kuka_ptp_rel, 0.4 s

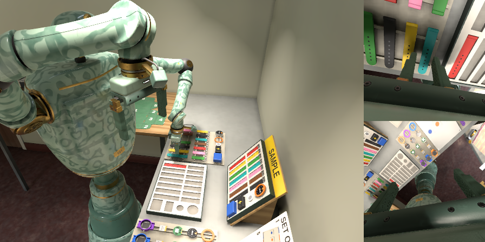R joints 142 22 -117 73 -89 122 -173, 463 -157 583, 3 0 -100, -10 -99 -1, 110. L joints 61 73 -113 129 62 -68 114, 223 317 57, 0 0 -100, 40 -92 0, 31. Torso joints 473. Base. Camera 790 -491 885, -46 70 -55, 83 55 -1

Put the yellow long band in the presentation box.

L: PTP_REL {A1 -1.66, A2 4.52, A3 -0.61, A4 -1.30, A5 -2.42, A6 5.01, A7 -5.63}
